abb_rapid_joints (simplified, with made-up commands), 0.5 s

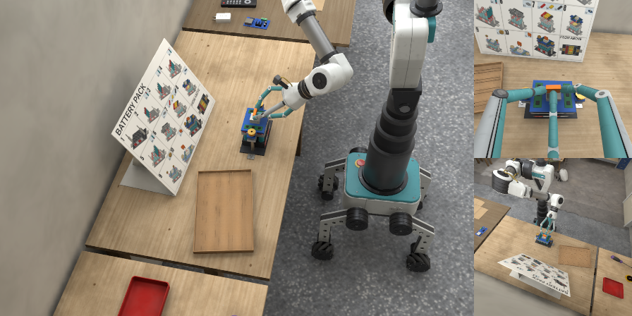R joints 112 -12 -109 121 65 -98 -103, 466 191 916, 69 -10 -71, -41 -87 -28, 18, tips 0 -20 198, 19 11 199, 4 -2 195. Torso joints 277. Base. Camera 269 1323 2176, 15 -60 -79, -98 -17 -6
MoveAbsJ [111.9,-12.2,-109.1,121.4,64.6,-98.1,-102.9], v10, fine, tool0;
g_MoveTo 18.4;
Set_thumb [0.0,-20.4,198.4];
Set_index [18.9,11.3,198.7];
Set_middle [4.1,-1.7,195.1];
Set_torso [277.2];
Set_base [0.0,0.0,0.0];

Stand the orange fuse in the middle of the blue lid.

MoveAbsJ [111.3,-9.9,-109.8,124.1,61.0,-96.6,-99.7], v30, fine, tool0;
g_MoveTo 3.7;
Set_thumb [0.0,-11.9,196.5];
Set_index [8.0,2.6,194.9];
Set_middle [7.1,-5.9,193.2];
Set_base [0.1,-0.1,0.0];
